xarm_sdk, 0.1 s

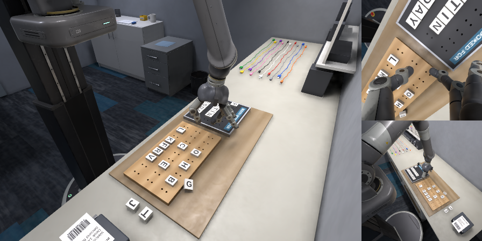R 549 143 873, -14 2 -99, 89 45 -11, 38, tips 0 -32 175, 30 118 163, 0 29 178, -30 115 165. Camera 755 -492 1373, -36 71 -60, 90 44 -2
arm.set_servo_cartesian([549.1, 143.5, 873.4, -173.5, -4.8, 116.4])
arm.set_gripper_position(212)
arm.move_thumb(0.0, -32.2, 175.4)
arm.move_index(30.3, 118.5, 162.5)
arm.move_middle(0.0, 29.0, 177.8)
arm.move_ring(-30.3, 115.2, 165.1)

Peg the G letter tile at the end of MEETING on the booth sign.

arm.set_servo_cartesian([559.5, 92.8, 874.6, -172.7, -10.5, 133.9])
arm.set_gripper_position(209)
arm.move_thumb(0.0, -31.6, 175.5)
arm.move_index(30.3, 123.4, 158.6)
arm.move_middle(0.0, 28.8, 177.6)
arm.move_ring(-30.3, 125.6, 156.3)
